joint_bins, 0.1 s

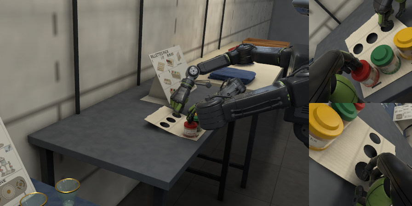R joints 83 41 -106 74 123 -43 -72, 559 -180 835, 16 -3 -99, 12 99 -1, 4, tips 18 35 106, 18 62 107, 6 45 63, -10 42 56, -22 41 51. L joints 69 23 -90 125 26 -96 90, 407 4 892, 11 -1 -99, -99 12 -11, 79, tips 15 0 124, 21 -93 125, 4 -94 125, -12 -94 122, -28 -95 107. Torso joints 413. Base. Camera 185 1272 1427, 31 -89 -34, -94 -35 5

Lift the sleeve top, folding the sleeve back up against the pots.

136 133 119 144 113 143 140 0 128 128 128 128 128 128 128 128 128 128 128 128 128 128 128 128 128 128 128 128 128 128 207 128 128 128 128 128 128 128 128 128 128 128 128 128 128 128 128 128 128 128
